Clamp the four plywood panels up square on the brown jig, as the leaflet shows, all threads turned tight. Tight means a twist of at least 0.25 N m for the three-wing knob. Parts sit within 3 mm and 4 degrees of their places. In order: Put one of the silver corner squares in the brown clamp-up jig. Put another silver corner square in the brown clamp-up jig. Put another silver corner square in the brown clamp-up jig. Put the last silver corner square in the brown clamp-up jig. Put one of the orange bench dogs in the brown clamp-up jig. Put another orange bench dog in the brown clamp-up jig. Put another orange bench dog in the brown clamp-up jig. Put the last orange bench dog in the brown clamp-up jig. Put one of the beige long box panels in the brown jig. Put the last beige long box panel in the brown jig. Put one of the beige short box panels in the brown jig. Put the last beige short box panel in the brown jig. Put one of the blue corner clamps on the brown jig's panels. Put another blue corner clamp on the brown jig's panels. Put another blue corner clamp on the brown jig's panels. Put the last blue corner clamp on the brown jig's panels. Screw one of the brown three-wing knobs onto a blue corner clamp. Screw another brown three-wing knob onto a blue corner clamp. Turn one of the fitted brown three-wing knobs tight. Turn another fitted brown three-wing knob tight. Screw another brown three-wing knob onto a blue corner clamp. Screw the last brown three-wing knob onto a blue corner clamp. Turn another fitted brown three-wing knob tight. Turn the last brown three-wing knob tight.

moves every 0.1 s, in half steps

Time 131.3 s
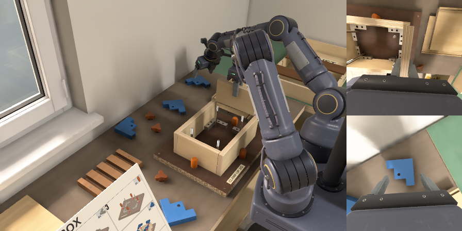C537 R538712623480591536587500549087e605625558 L564681530500600500560500580018e554598456

L500498497
L498504496
L498508496
L498508499
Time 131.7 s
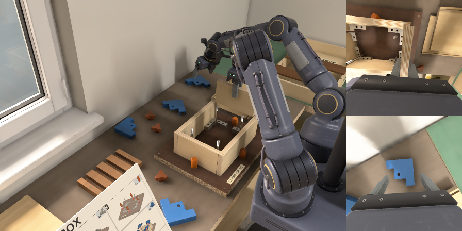C537 R538712623480591536587500549087e606625558 L563682530500600500560500580018e554598456

L498508499
L500508497
L501508496
L500508497
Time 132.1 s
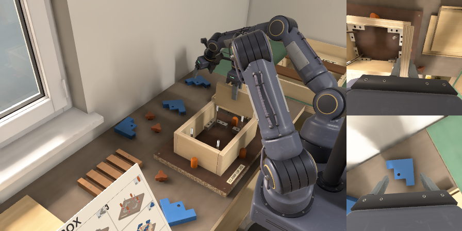C537 R538712623480591536587500549087e606625558 L563685530500600500560500580018e554599457

L500508497
L501508498
L501508498
L501508498
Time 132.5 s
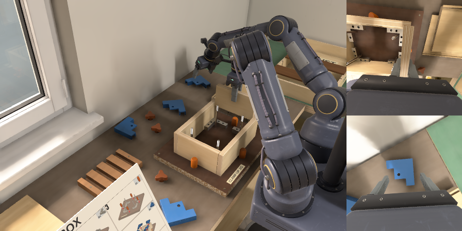C537 R538712623480591536587500549087e605625558 L563687530500600500560500580018e554599458

L500508497
L501508496
L501508496
L500508497
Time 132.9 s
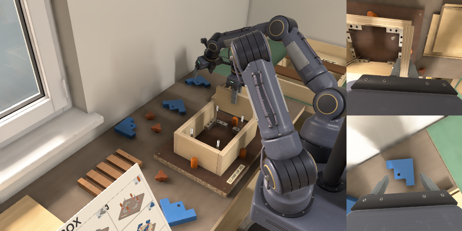C537 R538712623480591536587500549087e605625558 L563689530500600500560500580018e553600458

L500508497
L501508498
L501508498
L500508497
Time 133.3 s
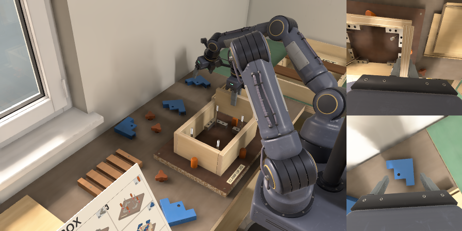C537 R538712623480591536587500549087e605625558 L563692530500600500560500580018e553600459

L500508497
L501506498
L502508497
L501508496
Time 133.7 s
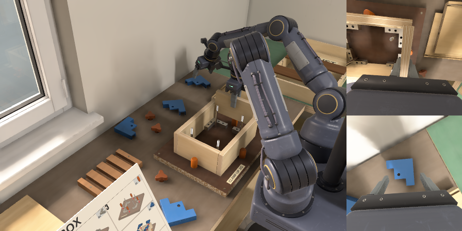C537 R538712623480591536587500549087e605625558 L563694530500600500560500580018e553601460

L500508497
L500508497
L500508497
L500508497
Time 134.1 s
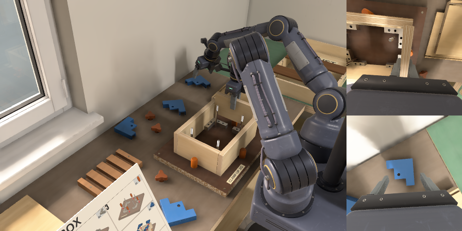C537 R538712623480591536587500549087e605625558 L563697530500600500560500580018e553602461

L501508498
L501508498
L501508498
L501508496
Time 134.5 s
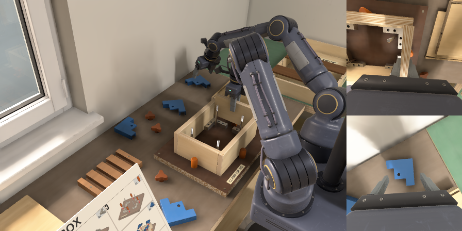C537 R538712623480591536587500549087e605625558 L563699530500600500560500580018e553603462

L500508497
L501508498
L501508498
L501508498
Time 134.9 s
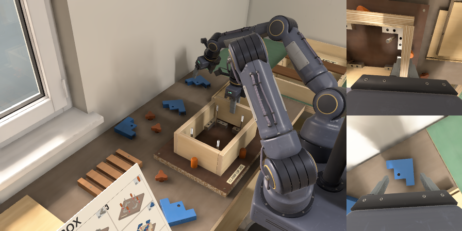C537 R538712623480591536587500549087e605625558 L563702530500600500560500580018e553603463

L501508498
L501508498
L500508497
L500508497
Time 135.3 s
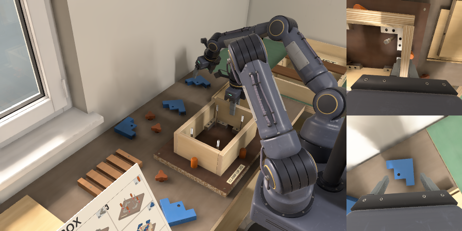C537 R538712623480591536587500549087e605625558 L563704530500600500560500580018e553604464

L500508497
L501508498
L502508497e491508506
L501508496
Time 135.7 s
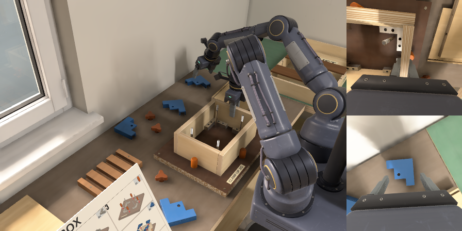C537 R538712623480591536587500549087e605625558 L564706530500600500560500580018e552605465

L500508497
L500508497
L500504497
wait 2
L500502497500500500512
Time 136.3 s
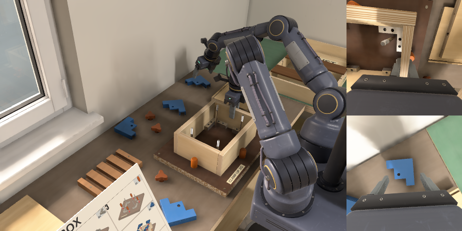C537 R538712623480591536587500549087e605625558 L564708530500600500560500580018e551606466

hold
hold
hold
hold
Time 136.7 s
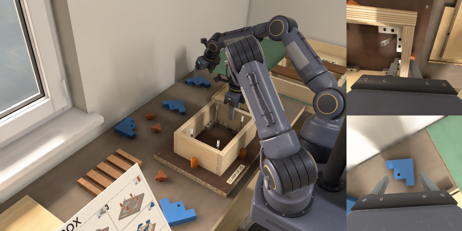C537 R538712623480591536587500549087e605625558 L563708530500600500560500580030e551606466

hold
R498506499 L501486498
R496526502 L501466498
R495542504 L498442499
